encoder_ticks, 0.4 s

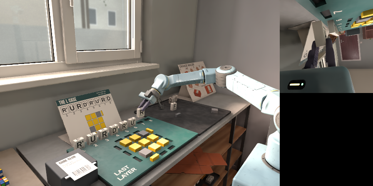R joints 39 78 76 78 -44 59 -84, 695 79 91, 11 76 -64, -99 13 0, 18. Torso joints 428. Camera 40 817 445, 65 -71 -26, -73 -68 1
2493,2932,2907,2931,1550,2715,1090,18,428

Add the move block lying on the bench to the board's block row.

2467,2950,2906,2921,1538,2776,1012,0,428
